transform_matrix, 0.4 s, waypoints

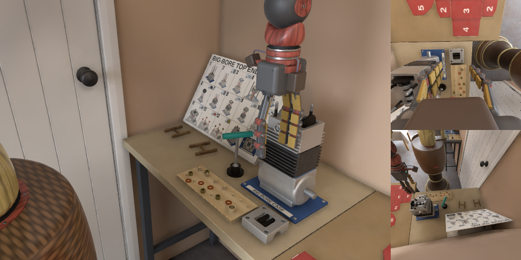R 529 -273 234, 0 -4 -100, -96 27 -1, 75. Base. Camera -58 -507 562, 71 54 -44, 61 -79 0
matrix: -0.273 -0.962 -0.003 0.529 -0.961 0.273 -0.035 -0.273 0.035 -0.006 -0.999 0.234; gripper: 0.075
base: 0.000 0.000 0.000

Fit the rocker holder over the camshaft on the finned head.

matrix: -0.265 -0.964 0.003 0.528 -0.964 0.265 -0.009 -0.274 0.008 -0.005 -1.000 0.077; gripper: 0.097
